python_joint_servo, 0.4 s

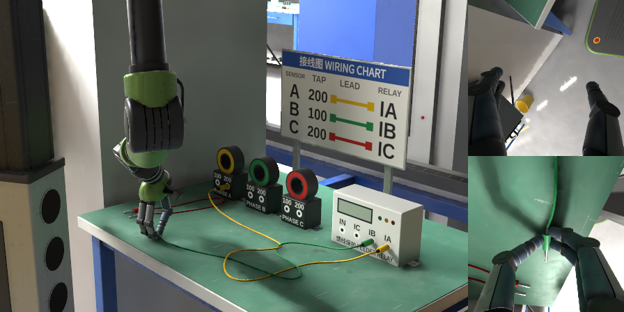R joints -33 -24 97 -38 -50 -112, 314 -130 16, 1 1 -100, -96 26 0, 6, tips 0 -11 144, 12 12 146, -12 12 146. L joints 0 -31 124 0 -109 0, 286 220 137, 40 0 -92, -92 0 -40, 126, tips 0 75 145, 12 -74 147, -12 -74 147. Torso joints 842. Base. Camera -1151 -805 681, 91 30 -28, 31 -95 0
right.servo_j([-0.576, -0.426, 1.694, -0.670, -0.867, -1.954])
right.gripper.move(0.006)
right.move_thumb(0.000, -0.011, 0.144)
right.move_index(0.012, 0.012, 0.146)
right.move_middle(-0.012, 0.012, 0.146)
left.servo_j([-0.008, -0.544, 2.156, -0.001, -1.902, 0.007])
left.gripper.move(0.126)
left.move_thumb(0.000, 0.075, 0.145)
left.move_index(0.012, -0.074, 0.147)
left.move_middle(-0.012, -0.074, 0.147)
torso.move(0.842)
base.move(0.000, 0.000, 0.000)

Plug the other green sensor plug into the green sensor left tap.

right.servo_j([-0.570, -0.438, 1.745, -0.650, -0.899, -1.983])
right.gripper.move(0.000)
right.move_thumb(0.000, 0.012, 0.131)
right.move_index(0.012, -0.008, 0.137)
right.move_middle(-0.012, -0.009, 0.136)
